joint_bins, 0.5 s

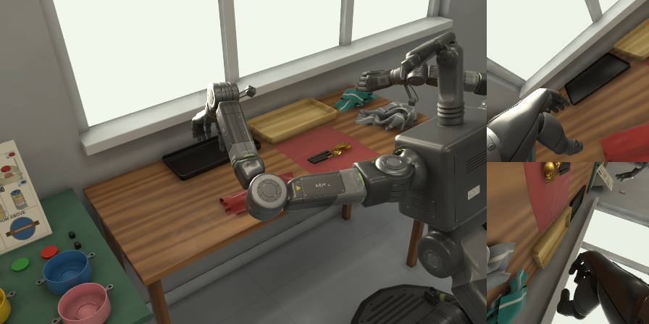R joints 88 69 -68 117 53 -36 -39, 619 -267 158, 89 -25 -39, 25 97 -4, 18, tips 17 24 106, 17 70 108, 6 43 74, -10 40 66, -21 39 60. L joints 108 72 -62 88 81 -87 14, 546 463 222, 1 0 -100, -100 0 -1, 72, tips 15 -3 125, 21 -90 126, 4 -91 125, -13 -91 122, -28 -93 108. Torso joints 147. Base. Camera -529 1038 937, 71 -44 -55, -56 -82 -6

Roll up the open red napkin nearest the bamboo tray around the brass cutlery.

123 90 146 130 218 55 157 46 128 128 128 128 128 128 128 128 128 128 128 128 128 128 128 128 128 128 128 128 128 128 191 128 128 128 128 128 128 128 128 128 128 128 128 128 128 128 128 128 128 128
